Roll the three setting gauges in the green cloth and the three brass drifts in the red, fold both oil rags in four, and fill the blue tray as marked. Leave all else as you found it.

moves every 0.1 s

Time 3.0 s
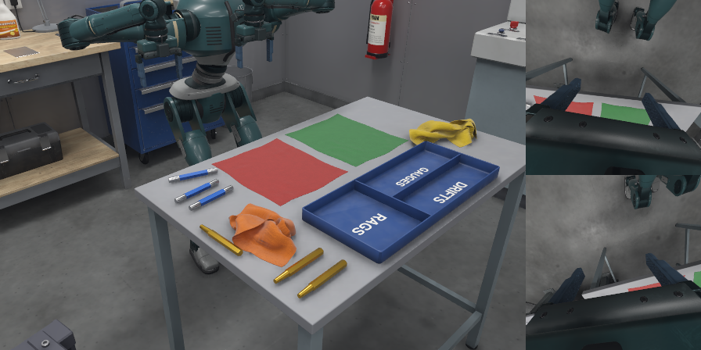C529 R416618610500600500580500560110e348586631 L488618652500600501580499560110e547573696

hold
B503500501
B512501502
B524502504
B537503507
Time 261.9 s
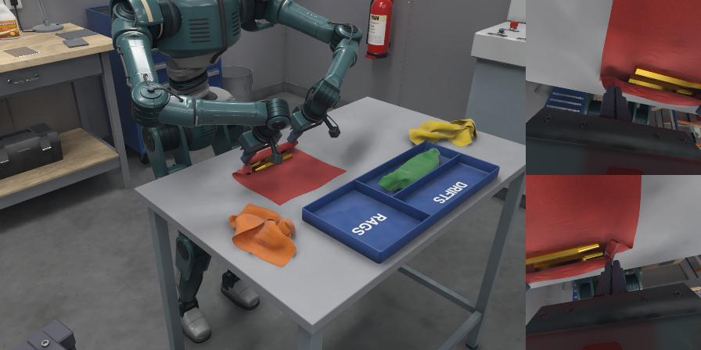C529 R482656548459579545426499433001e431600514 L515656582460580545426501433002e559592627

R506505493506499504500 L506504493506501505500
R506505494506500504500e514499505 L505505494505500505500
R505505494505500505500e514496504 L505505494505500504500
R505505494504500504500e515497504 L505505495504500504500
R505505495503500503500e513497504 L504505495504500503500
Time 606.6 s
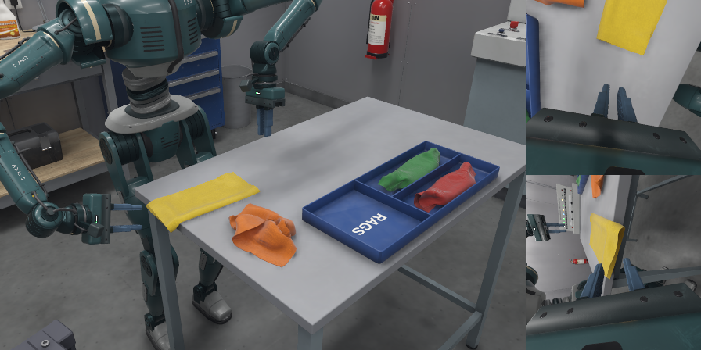C529 R420662489573536557498586449035e342588495 L496638554497598481432512573015e535548617

R502504499517502499503e517514496 L505492500501500505500
R502505499516502499500e518515496 L504493500501501505500
R502505499516503499500 L504493500500501505500
R502506500516503499500 L504493499501500504500
R502505499516502498500 L505492499501500504500
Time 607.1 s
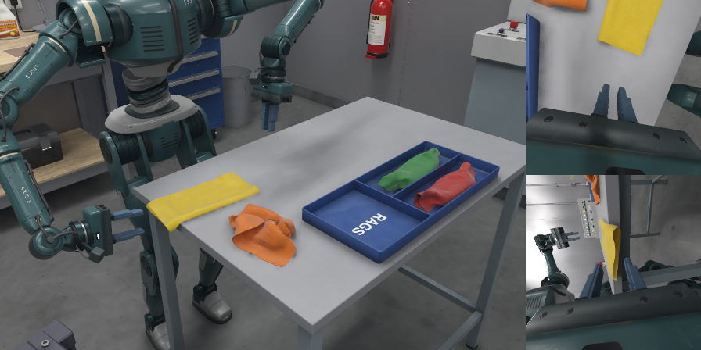C529 R421664489576517562498597476038e351597494 L498635554489598482432506573015e537548623

R502505499515502498500 L505493499501501504500
R501504499514502499500 L504494500500501504500
R501504499511502499500 L503495500500500503500
R501503499509501499503 L502496500501500503500
R501502499506501500500 L502497500
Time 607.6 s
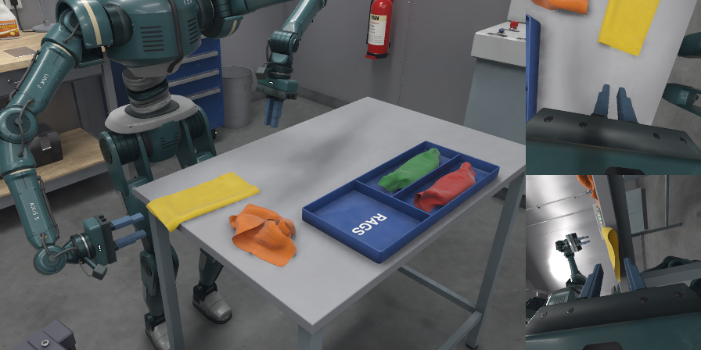C529 R422666488578502562499600497041e358606496 L500632554482597483432501574015e538549626

R500501500504501500500
R500501500
L500499500
hold
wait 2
R500500501
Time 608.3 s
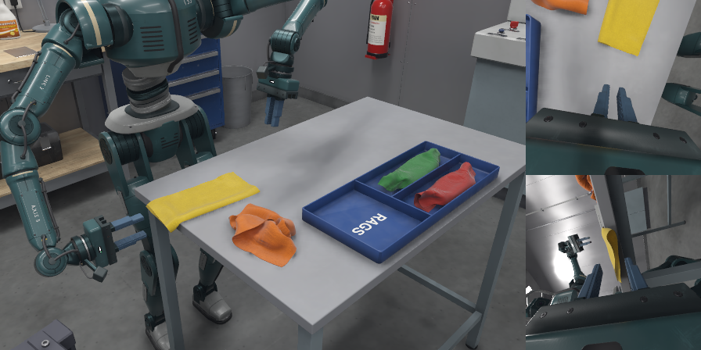C529 R422666488579501562499600500041e359608496 L500631554482597483432500574015e538549626

R501500502
R502500503
R503499504
R504499505
R504499505
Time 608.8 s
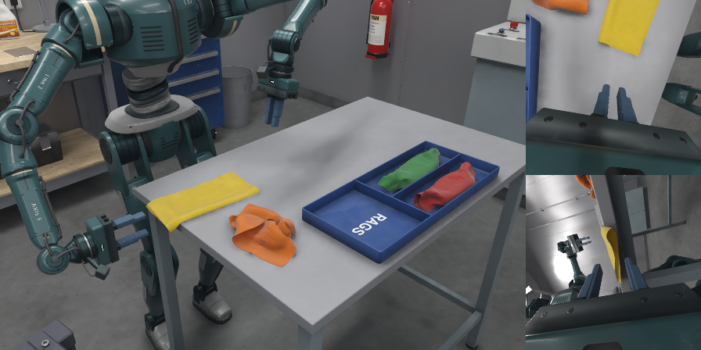C529 R423666490579501561499600499041e358607496 L500631554482597483432500574015e538549626

R504499504
R503500504
R503499505
R503500505
R504500504
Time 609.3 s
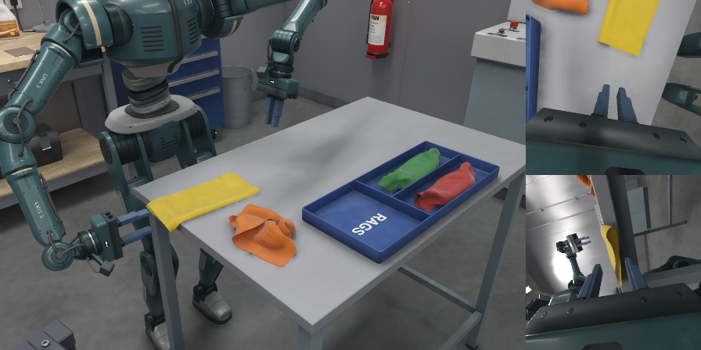C529 R424666492579501561499600499041e357606496 L500631554482597483432500574015e538549626

R504500505
R504499505
R504499505
R504500504
R504500504
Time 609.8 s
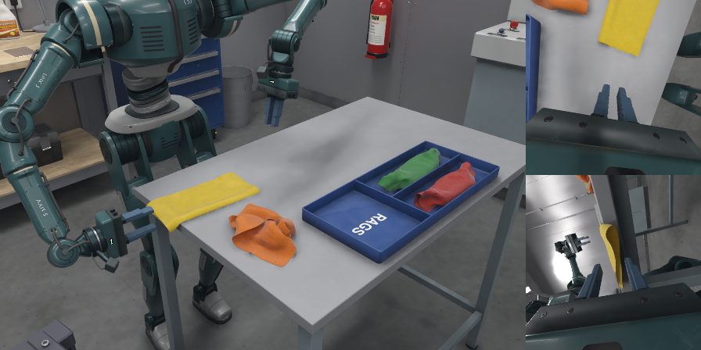C529 R427666495579501561499600499041e356606496 L500631554482597483432500574015e538549626

R504500504
R504499504
R504499504
R505500504
R505500504
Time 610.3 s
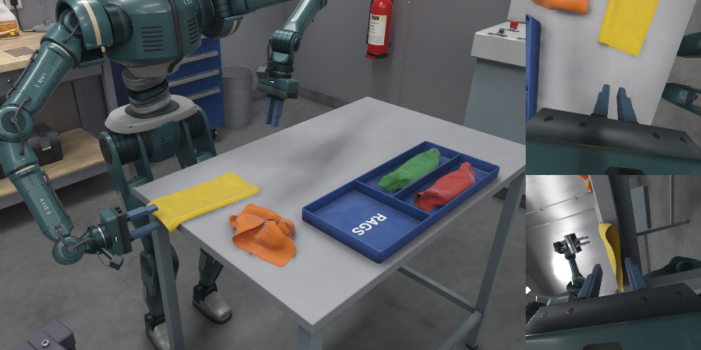C529 R429666497579501561499600499041e356605496 L500631554482597483432500574015e538549626

R505500504
R504500503
R504500503
R504500503
R504500503
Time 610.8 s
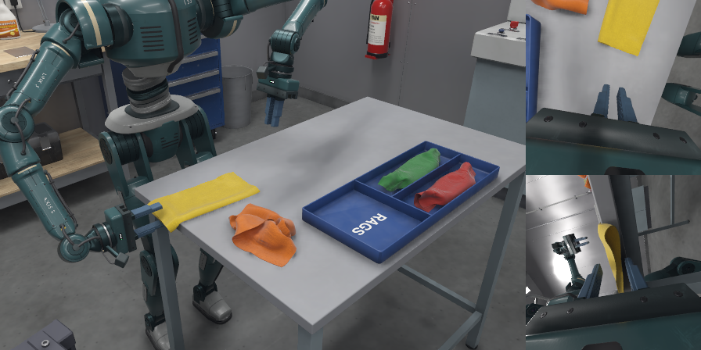C529 R431666498579501561499600499041e356606496 L500631554482597483432500574015e538549626

R503500502
R502500501
R502500501
hold
hold
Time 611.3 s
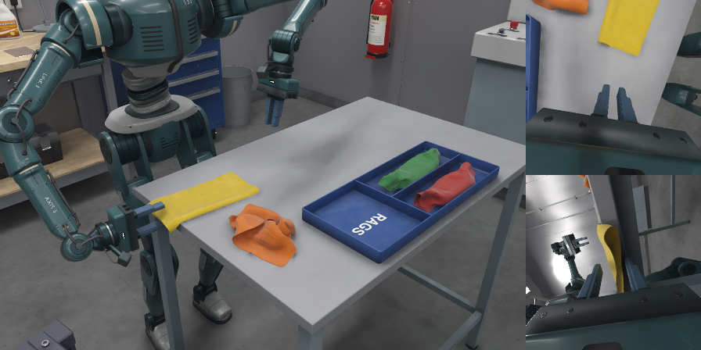C529 R432666499579501562499600499041e356606496 L500631554482597483432500574015e538549626

hold
R500499500500500500493
hold
hold
hold
R500500499500500500494
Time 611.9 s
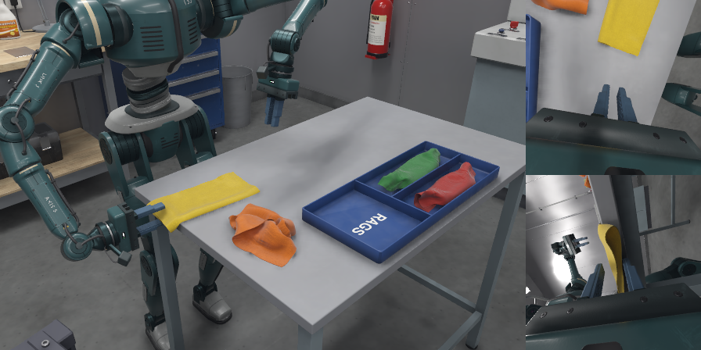C529 R432665499579501562499600499034e356606496 L500631554482597483432500574015e538549626

hold
hold
R500500501500500500494
hold
hold
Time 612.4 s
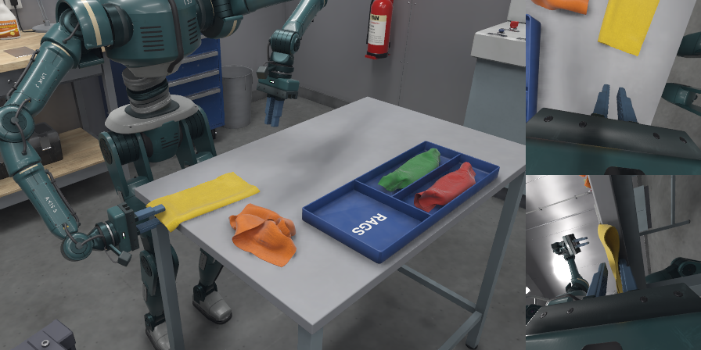C529 R432665499579501562499600499022e356606496 L500631554482597483432500574015e538549626

R500500500500500500494
R500499500
R500499500500500500493
hold
R501499500500500500497
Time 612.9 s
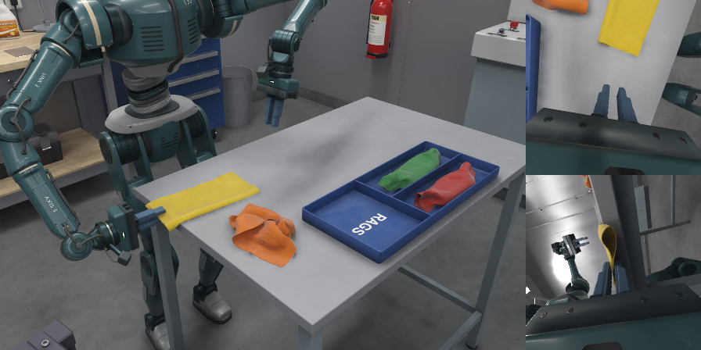C529 R432665499579501562499600499008e356605496 L500631554482597483432500574015e538549626

hold
R500500500500500500497
hold
hold
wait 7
R500498500500500501500 L501500500500500501500
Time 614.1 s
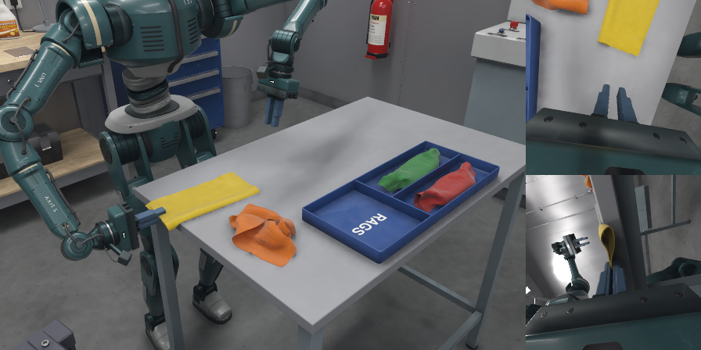C529 R432665499579501562499600499003e356605496 L500631554482597483432500574015e538549626

R500497499499500501500 L501499501
R499494499498500502500 L503498503499500501500
R499492499498499503500 L504497504498500501500
R499489499497499504500e492482495 L506496505498500502500
R500487499496500505500 L507496505499500502500
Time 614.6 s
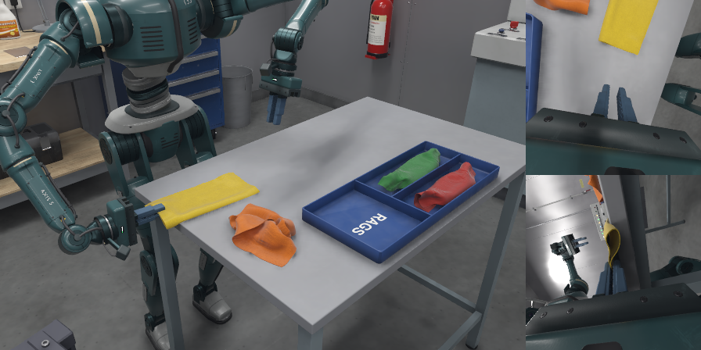C529 R432661499578506562495600496003e353600495 L502630555480596481432500574015e538550631

R500485499496500506500 L507496506498500503500
R500485500495499507500 L508496507498500503500
R501484501494500508500 L509495507497500504500
R503483502493500510500 L510495507496500504500
R505482503492499511500 L511494507496500504500
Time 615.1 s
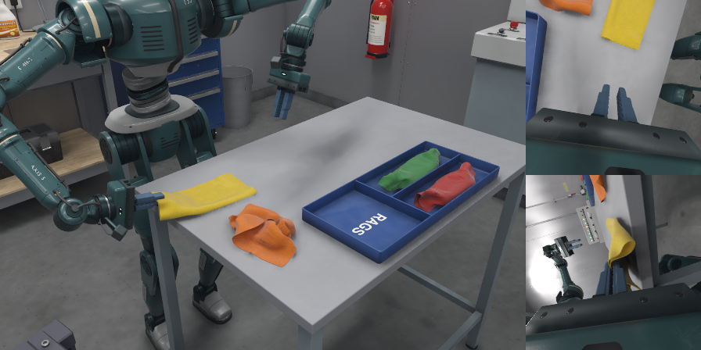C529 R433653499576523560482597486003e345589493 L506628559474594477432500574015e539553640

R506482504491499511500 L512494507496500504500
R508481505492500511500 L513494507496500505500
R508480505492500511500 L513495507496500505500
R509480506492499511500 L513495507496500504500
R509481506492500511500 L513495507496500504500
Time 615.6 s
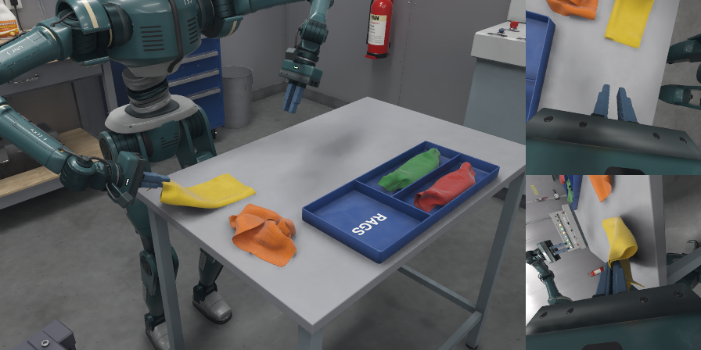C529 R437644502569546555463589471003e340578494 L512625562467589470432500574015e539557651

R509482506492500510500 L513495507496500505500
R509482505492500510500 L513495506496500504500e497502514
R509481506493500510500 L513495506497500504500
R510482507493500510500 L513495506497500504500
R511482507493499509500 L514495506497500504500
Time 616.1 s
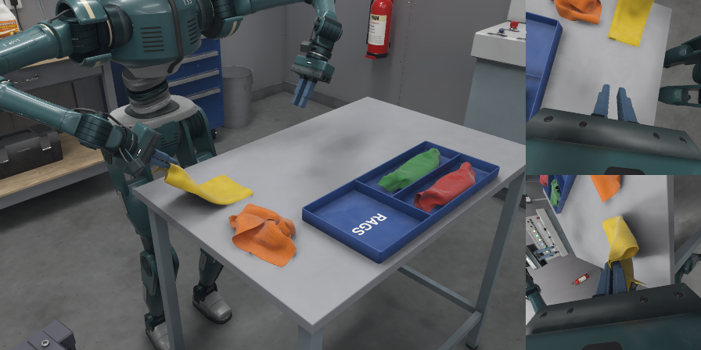C529 R442634505560565547449576460003e341572493 L519622566460584464432500574015e537559659

R512482507493499509500 L514495506496500504500
R512482507494500510500 L514495506497500504500
R512483508494500510500e519485491 L513496506497500503500
R512483508493500509500e520483491 L513496505496500503500
R513482508493500509500 L513496505496500504500
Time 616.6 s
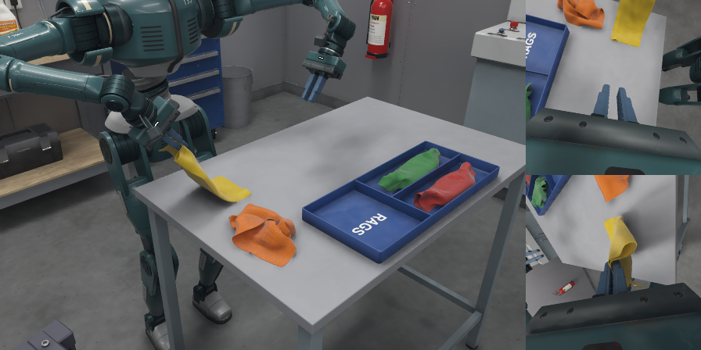C529 R448625509548579538438561451003e349566488 L526620569455579458432500574015e536561664

R513482508493500509500 L513497505497500504500
R514481508493498509500 L513496504497500504500
R515481509493497508500 L512497504496500504500
R517480509493496508500 L512497504496500504500
R518479510493496507500 L513498504496500504500
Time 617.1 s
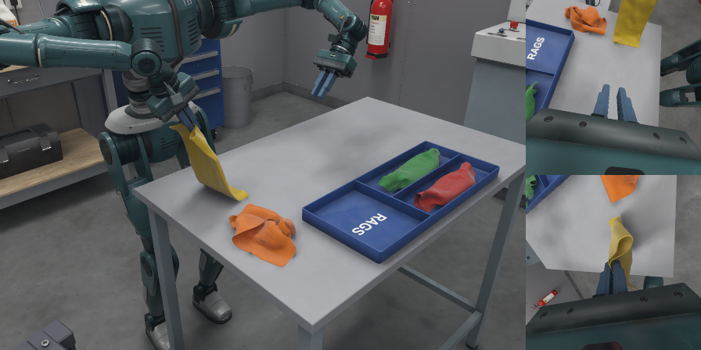C529 R456615513534590528432544442003e365556485 L532618571450573453432500574015e535564666

R518479510493496507500 L513497503496500504500
R518480510493496507500 L512497503496500504500
R517481509493496507500 L511497503497500504500
R516483507493496507500 L510498503497500504500
R514485505494495507500 L508499502496500504500
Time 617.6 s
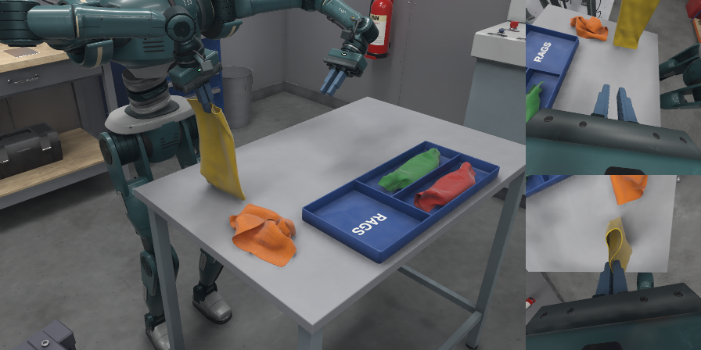C529 R465604518520596518432527432003e383546486 L538617573445566449432500574015e535565666

R513488504495493505500 L506499500497500504500
R511491503496491503500 L505499500498500503500
R506495501497494502500
hold
hold
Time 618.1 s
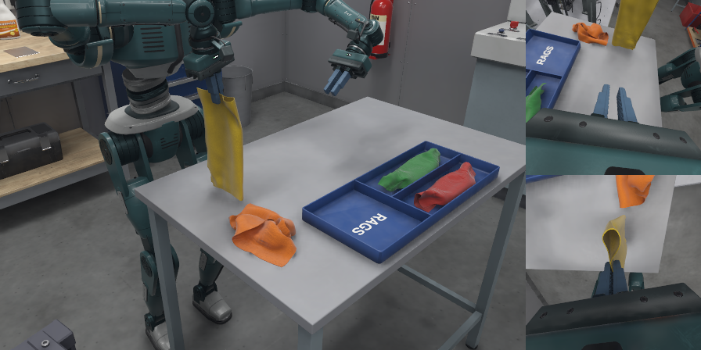C529 R469600519513598513437519424003e392542488 L540616573442561447432500574015e535566666

hold
R500500500
hold
hold
hold
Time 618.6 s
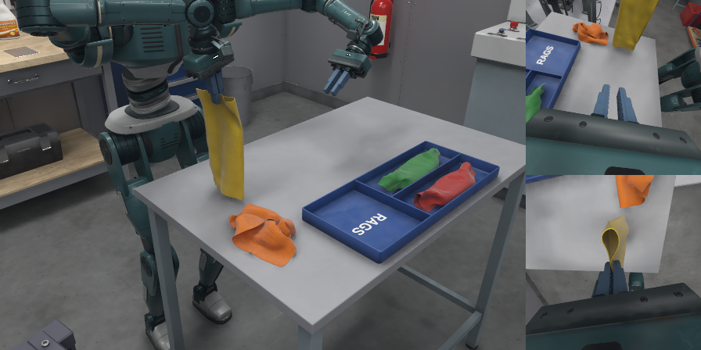C529 R469600519513598513437519424003e392542488 L540616573442562447432500573015e535566666

hold
R504497501499494500500 L502500500e501498498
R508494501498487499500 L504500500499500501500e501498497
R511493502498485499500 L504500501e501497497
R510494502498485500500 L504500501499500501500e501500498
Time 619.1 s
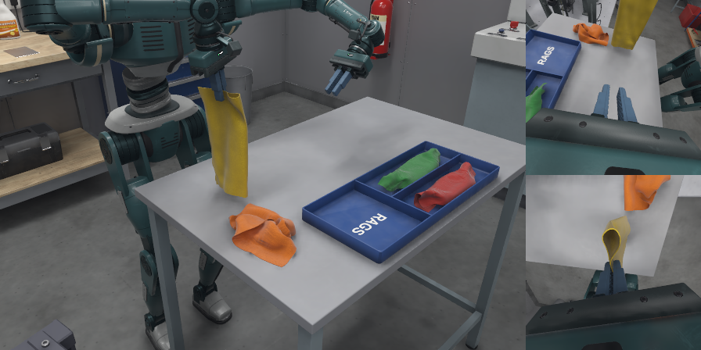C529 R472599520512598513448517416003e395541489 L541617573441561446432500574015e536565665

R510493502498485500500 L504499500499500501500
R509493502498485500500 L503500500499500501500
R509493501498486500500 L503500500499500501500
R509493501498485500500 L504500500499500501500
R509494501498485500500 L504500500499500501500
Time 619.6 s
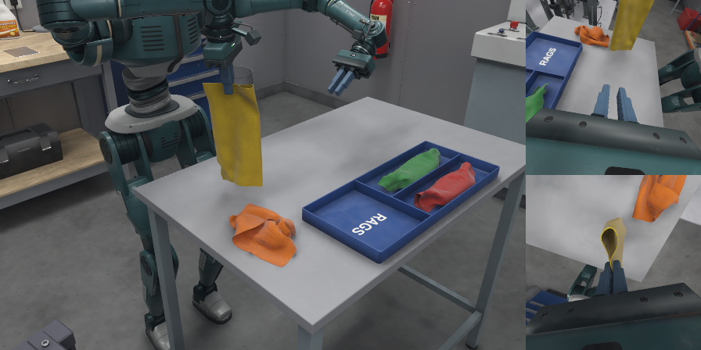C529 R476595521508599512473514405003e401541491 L543616573440559445432500574015e536566664

R509494501498486500500 L503499499499500501500
R508494500498486500500 L503499500499500501500
R508494500498485500500 L503500500499500501500
R508495500497485500500 L502500500499500501500
R508496500497486500500 L502500499499500501500
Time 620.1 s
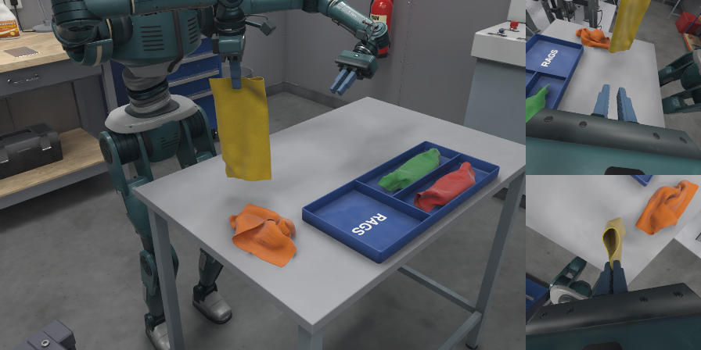C529 R481592521505599510498510401003e407541493 L545616573439556444432500573015e536566664

R508496499498486500500 L502500500499500501500
R508496499498485500500 L502500500499500501500
R507496499498485500500 L502500500499500502500
R506496498498485500500 L502500499
R506496498498486500500 L502500499499500501500
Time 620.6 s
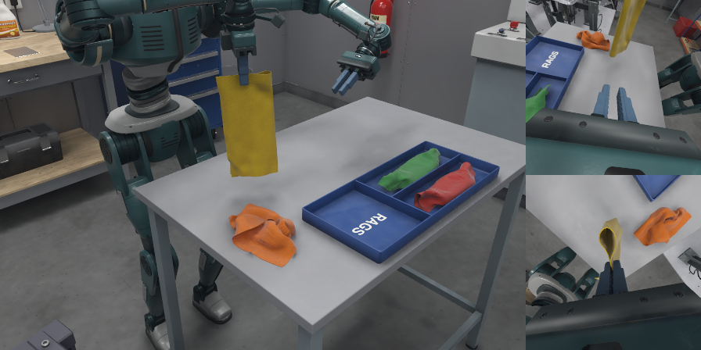C529 R485590520502600507524506403003e412541496 L546616573438554443432500573015e537567663

R506497498498486500500 L502500500
R507497498498485500500 L501501500499500501500
R506498497498485500500 L501500500499500501500
R506498497497486500500 L501500500499500501500
R505499496497486499500 L501500500499500501500
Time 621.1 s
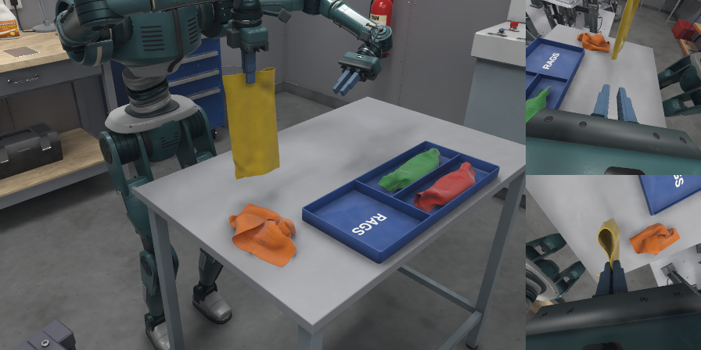C529 R488588519500600503549503413003e416541498 L547616573437552442432500574015e537567662

R504499497498486500500 L501501500499500501500
R504499497499487500500 L500501500499500501500
R504499497499490500500 L500500499499500501500
R503500497499492500500
R501500498499494500500 L500500500
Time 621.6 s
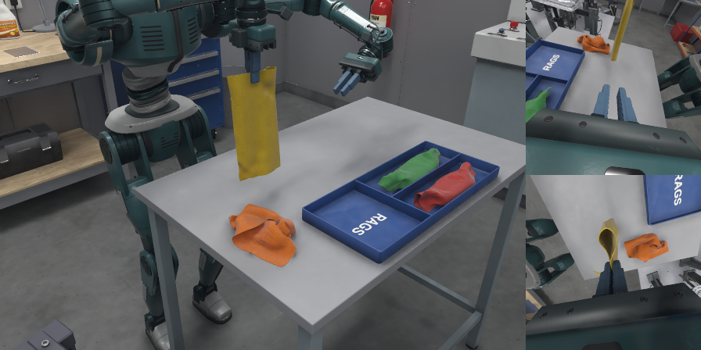C529 R490588517500600501566501424003e418542499 L547616573436550441432500574015e537568662

hold
hold
R500500500500499500500
hold
hold
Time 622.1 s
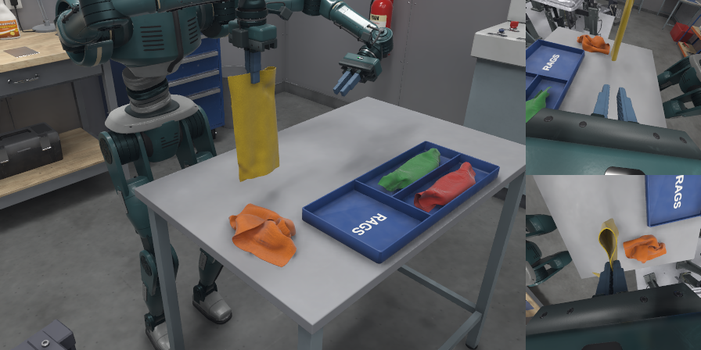C529 R490588517500600500568500427003e418542499 L547616573436550441432500574015e537568662

hold
hold
hold
hold
hold
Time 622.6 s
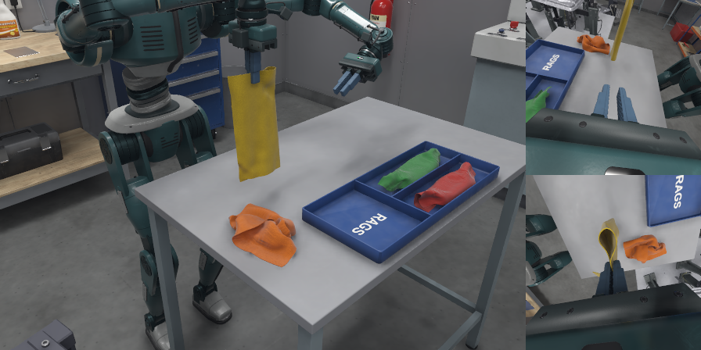C529 R490588517500600500568500427003e418542499 L547616573436550441432500574015e537568662

hold
hold
hold
hold
hold
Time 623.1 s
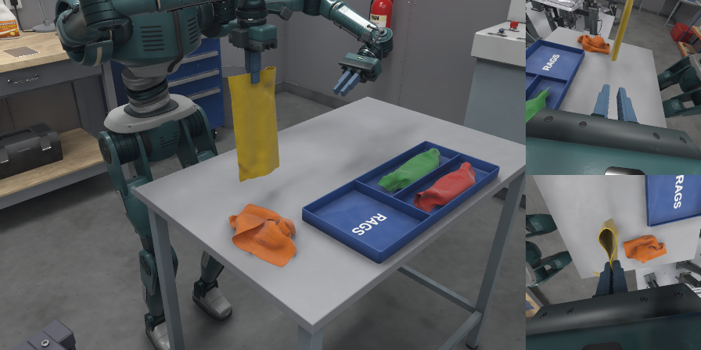C529 R490588517500600500568500427003e418542499 L547616573436550441432500573015e537568662

B501502500
B503507500
B506513500
B509519501
B512525501
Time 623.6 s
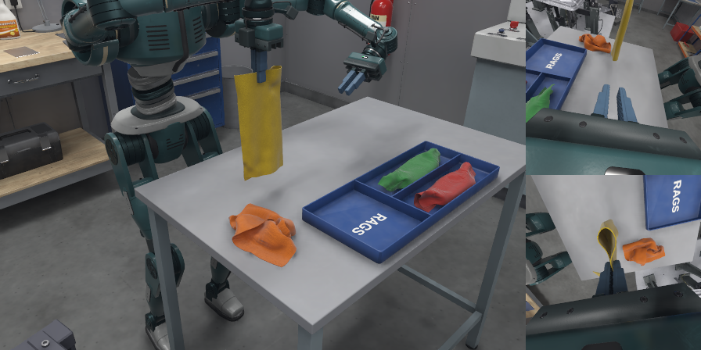C529 R495588519500600500568500427003e423542500 L552616575436550441432500573015e542568663

B514530501
B515533500
B516535501
B517537501
B517537501
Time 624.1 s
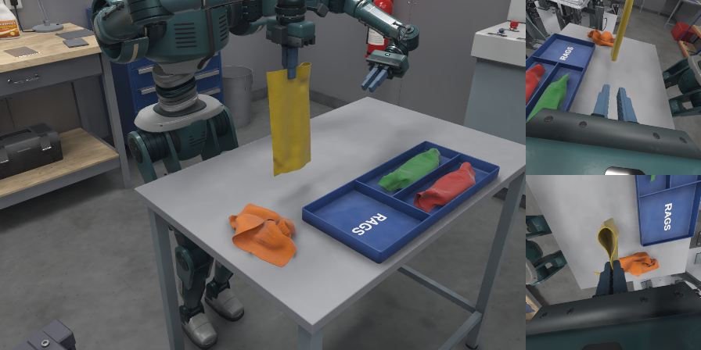C529 R513588525500600500568500427003e442542506 L570616581437550441432500573015e560568670

B516536500
B515533501
B514530501
B512526501
B510520500
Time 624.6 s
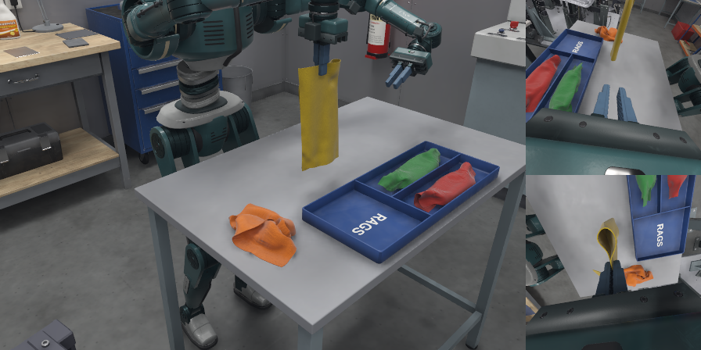C529 R531588531500600500569500427003e460542512 L588617587437550441432500573015e577568676

B507514500
B504508500
hold
hold
hold
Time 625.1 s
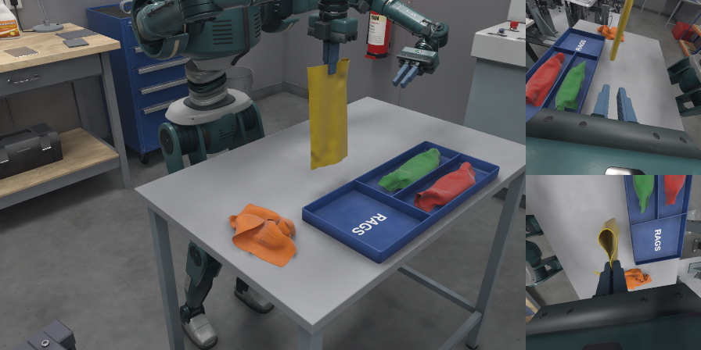C529 R535588532500600500569500427003e464542513 L592616588437550441432500573015e581568677

hold
hold
hold
hold
hold
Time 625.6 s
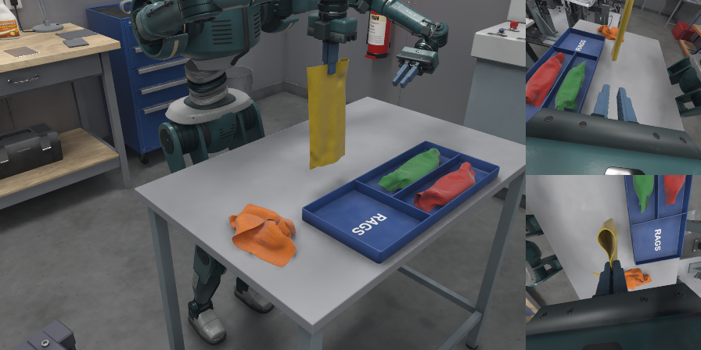C529 R535588532500600500569500427003e464542513 L592616588437550441432500573015e581568677

hold
hold
hold
hold
hold
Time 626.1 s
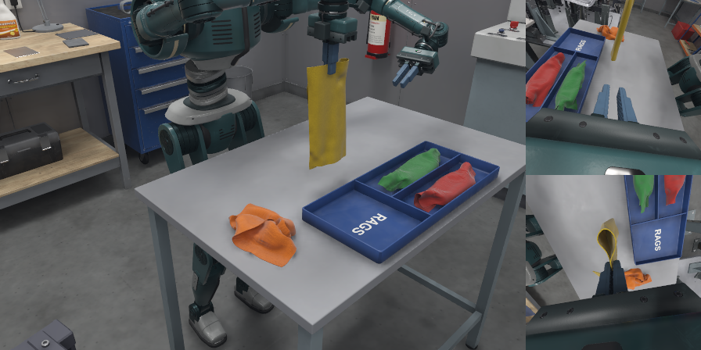C529 R535588532500600500569500427003e464542513 L592616588437550441432500573015e581568677

hold
hold
hold
hold
hold
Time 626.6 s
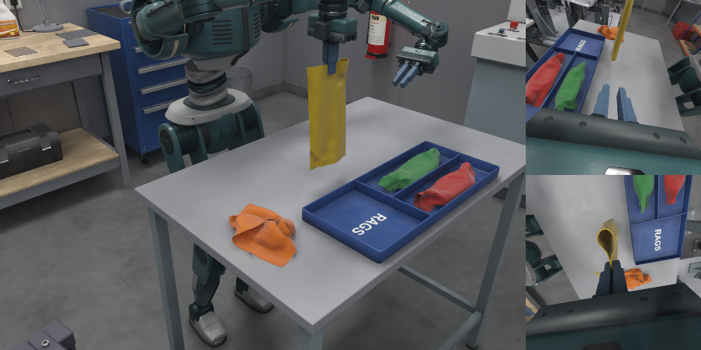C529 R535588532500600500569500427003e464542513 L592616588437550441432500573015e581568677

hold
hold
R500500497
R501500493
R502501485
R503502480
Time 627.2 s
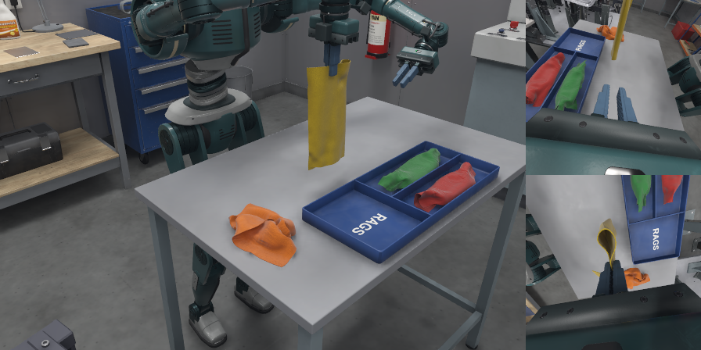C529 R536588528500600500569501427003e464542513 L592616588437550441432500573015e581568677

R504503475
R504504473501500501500
R505504474
R506505476
R507506478
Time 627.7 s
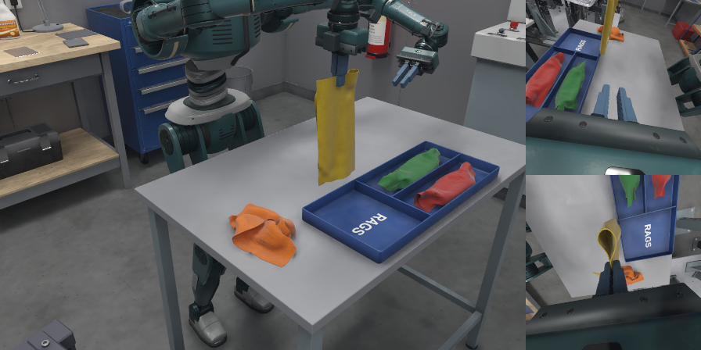C529 R538590515499600502568502427003e465545513 L592616588437550441432500573015e581568677

R507506479500500500500
R508507481
R508508483
R509509485499500499500
R509509485
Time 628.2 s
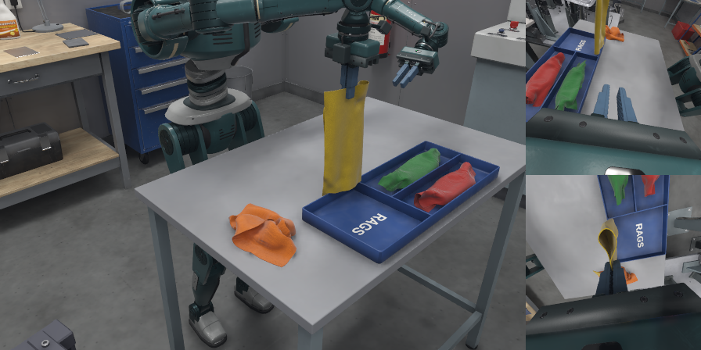C529 R543594506499600502568502427003e469549515 L592616588437550441432500573015e581568677

R508511487498500499500
R508512488
R509511489498500498500
R510511489498500498500
R509511489497500498500
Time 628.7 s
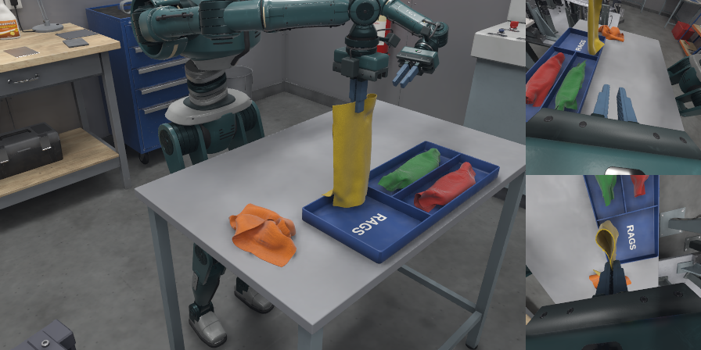C529 R547600500501600499568498427003e474552517 L592616588437550441432500573015e581568677

R509511490497500497500
R509510490497500497500
R509511490497500497500
R510511490496500497500
R510511490496500496500
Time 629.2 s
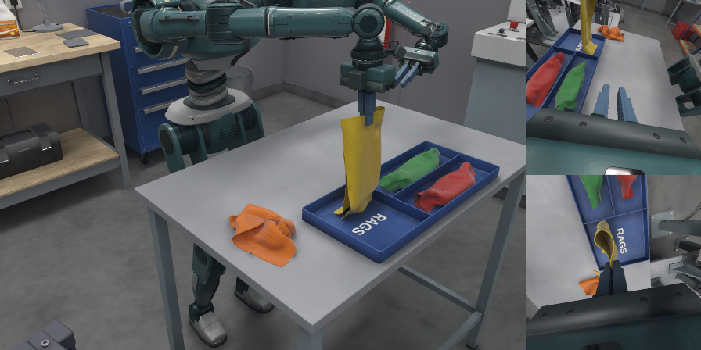C529 R552606495506600493568490427003e477556519 L592616588437550441432500573015e581568677

R510511490495500495500
R510512489495500495500
R510512488495500495500
R510512489495500495500
R509512490494500495500
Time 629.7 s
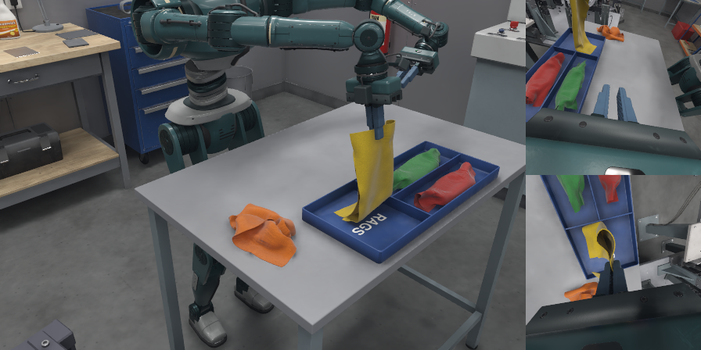C529 R557612489515598484566479428003e478559519 L592616588437550441432500573015e581568677

R509512490494500495500
R509512490495500495500
R509513491496500496500
R509514491495500496500
R508514491495500496500
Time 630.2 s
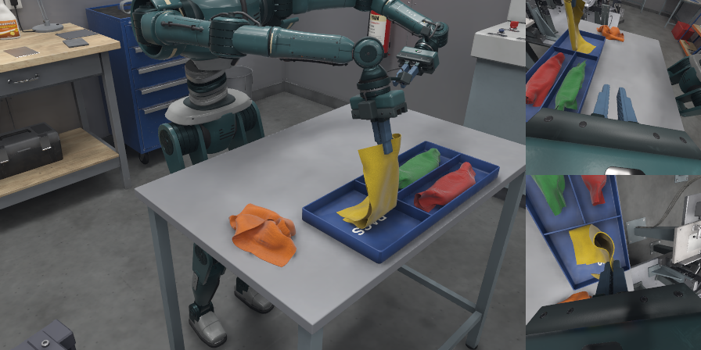C529 R562619484522594476564467431003e478563519 L592617588437550441432500573015e581568677

R508514492495500495500
R508514492496500495500
R508514492496500496500
R507514492495500496500
R507514492495500496500
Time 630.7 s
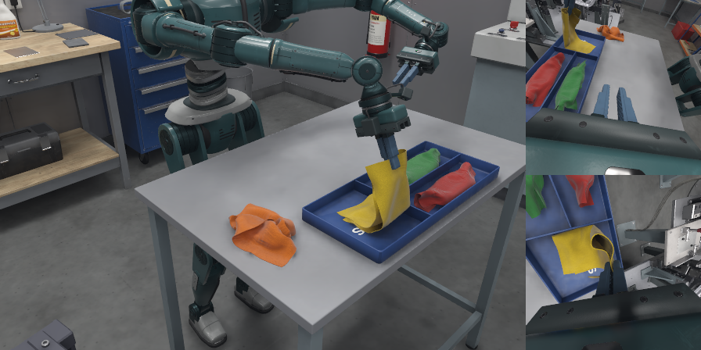C529 R566626480529590468562457434003e479568520 L592617588437550441432500573015e581568677

R507514492496500496500
R507515492496500496500
R507514493496500496500
R506513494496500497500
R505512494497500497500
